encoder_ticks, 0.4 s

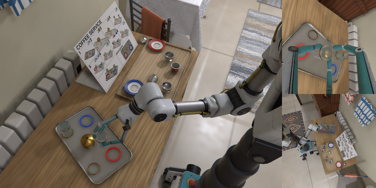R joints 4 3 -37 105 7 -60 57, 548 98 136, 54 48 -69, 83 -42 36, 44, tips 0 -32 199, 18 10 197, -27 17 199. Torso joints 513. Base. Camera 263 473 1049, 18 -57 -80, -93 -37 5
2093,2081,1625,3245,2130,1361,2693,44,0,-32,199,18,10,197,-27,17,199,513,0,0,2048

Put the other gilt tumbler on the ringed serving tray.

2164,2032,1554,3104,2182,1419,2641,28,0,-25,198,19,11,197,-20,8,197,514,0,0,2048
